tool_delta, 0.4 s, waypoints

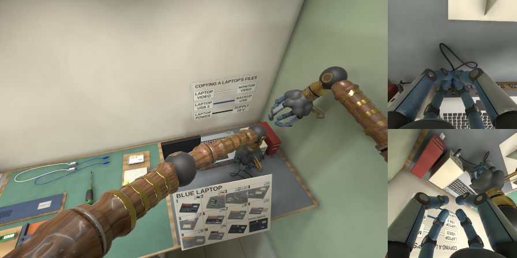R 401 612 638, -36 91 21, -91 -30 -29, 30, tips 0 -24 179, 24 0 178, 0 25 179, -25 0 178. L 280 886 535, 0 100 1, -53 1 -85, 7, tips 0 13 178, 11 0 177, 1 -14 179, -14 2 178. Base. Camera 951, 0 73 68, 100 0 0

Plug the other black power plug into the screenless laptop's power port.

R500500500500500500499i500500500m501500499r501500500 L495495505500500500493t500497499i498500499m498506497r505498498 B500500500
